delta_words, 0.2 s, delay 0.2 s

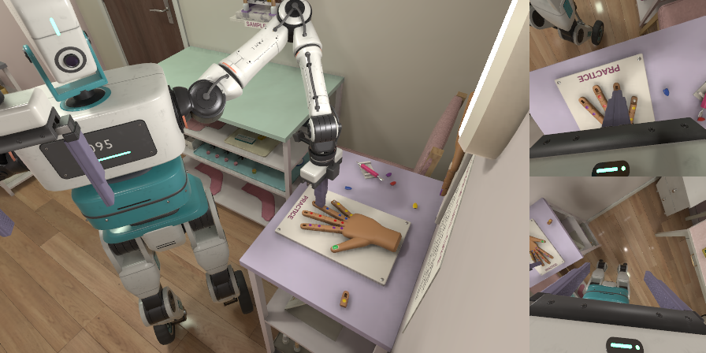R -324 317 291, 0 100 0, -95 0 -33, 128. L 104 700 614, 1 100 -1, 67 0 75, 0. Base. Camera 739, -6 69 72, 100 9 0

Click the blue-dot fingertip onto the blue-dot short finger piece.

R right 4 near 1 tipaway 0 L up 1 tipleft 1 B500500500
